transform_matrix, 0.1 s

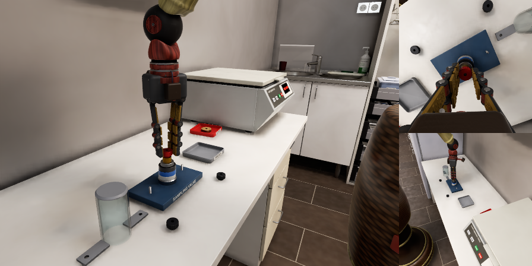R 458 -422 865, 0 0 -100, 98 18 0, 26. Base. Camera 620 134 1112, -39 -86 -34, -91 40 2
matrix: -0.179 0.984 -0.003 0.458 0.984 0.179 -0.001 -0.422 -0.001 -0.003 -1.000 0.865; gripper: 0.026
base: 0.000 0.000 0.000

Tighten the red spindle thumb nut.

matrix: 0.284 0.959 -0.004 0.458 0.959 -0.284 0.002 -0.422 0.000 -0.005 -1.000 0.865; gripper: 0.020
